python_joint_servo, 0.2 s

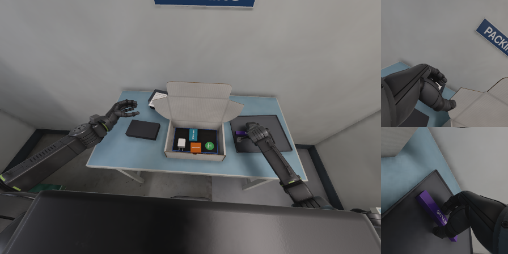R joints 6 31 -22 95 -1 -57 25, 513 -299 23, 7 -29 -95, 100 2 7, 38, tips 13 11 105, 18 64 106, 4 62 106, -10 63 103, -23 63 92. L joints -18 64 -8 116 165 0 -28, 480 264 237, 41 -88 -26, -91 -42 0, 44, tips 12 -12 105, 18 -68 105, 3 -68 105, -10 -69 102, -24 -70 92. Torso joints 825. Base. Head 4 58. Camera 121 5 680, 53 3 -85, 6 -100 0
right.servo_j([0.112, 0.533, -0.391, 1.656, -0.025, -0.997, 0.443])
right.gripper.move(0.038)
right.move_thumb(0.013, 0.011, 0.105)
right.move_index(0.018, 0.064, 0.106)
right.move_middle(0.004, 0.062, 0.106)
right.move_ring(-0.010, 0.063, 0.103)
right.move_little(-0.023, 0.063, 0.092)
left.servo_j([-0.319, 1.125, -0.132, 2.018, 2.878, -0.006, -0.496])
left.gripper.move(0.044)
left.move_thumb(0.012, -0.012, 0.105)
left.move_index(0.018, -0.068, 0.105)
left.move_middle(0.003, -0.068, 0.105)
left.move_ring(-0.010, -0.069, 0.102)
left.move_little(-0.024, -0.070, 0.092)
torso.move(0.825)
base.move(0.000, 0.000, 0.000)
head.move(0.064, 1.009)

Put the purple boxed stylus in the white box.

right.servo_j([0.110, 0.529, -0.393, 1.639, -0.032, -0.980, 0.446])
right.gripper.move(0.029)
right.move_thumb(0.013, 0.016, 0.105)
right.move_index(0.018, 0.058, 0.106)
right.move_middle(0.004, 0.056, 0.106)
right.move_ring(-0.010, 0.057, 0.103)
right.move_little(-0.023, 0.058, 0.092)
left.move_thumb(0.013, -0.011, 0.105)
left.move_ring(-0.010, -0.068, 0.102)
